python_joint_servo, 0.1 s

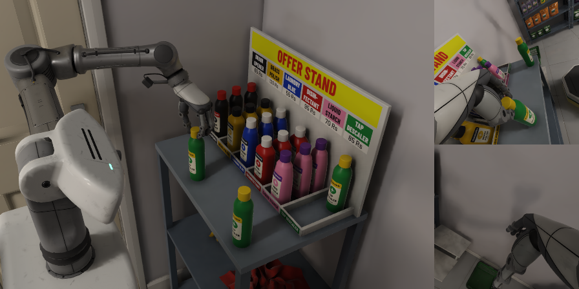R joints 15 127 16 103 120 -74 26, 488 -464 436, 0 0 -100, 100 0 0, 104, tips 9 -10 133, 25 112 135, 7 113 135, -11 113 131. L joints 101 115 -95 116 133 -63 -45, 458 472 173, 0 -1 -100, -52 85 0, 23, tips 15 -31 134, 26 -69 135, 6 -71 135, -11 -44 67. Torso joints 652. Base. Camera 68 -439 826, 37 73 -58, 89 -45 0
right.servo_j([0.267, 2.224, 0.275, 1.805, 2.095, -1.289, 0.448])
right.gripper.move(0.104)
right.move_thumb(0.009, -0.010, 0.133)
right.move_index(0.025, 0.112, 0.135)
right.move_middle(0.007, 0.113, 0.135)
right.move_ring(-0.011, 0.113, 0.131)
left.servo_j([1.768, 2.007, -1.655, 2.027, 2.324, -1.093, -0.786])
left.gripper.move(0.023)
left.move_thumb(0.015, -0.031, 0.134)
left.move_index(0.026, -0.069, 0.135)
left.move_middle(0.006, -0.071, 0.135)
left.move_ring(-0.011, -0.044, 0.067)
torso.move(0.652)
base.move(0.000, 0.000, 0.000)

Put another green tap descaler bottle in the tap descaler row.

right.servo_j([0.269, 2.223, 0.274, 1.806, 2.094, -1.290, 0.449])
left.servo_j([1.775, 2.009, -1.642, 2.021, 2.327, -1.112, -0.777])
left.gripper.move(0.008)
left.move_thumb(0.017, -0.050, 0.128)
left.move_index(0.025, -0.059, 0.132)
left.move_middle(0.006, -0.060, 0.131)
left.move_ring(-0.011, -0.044, 0.064)
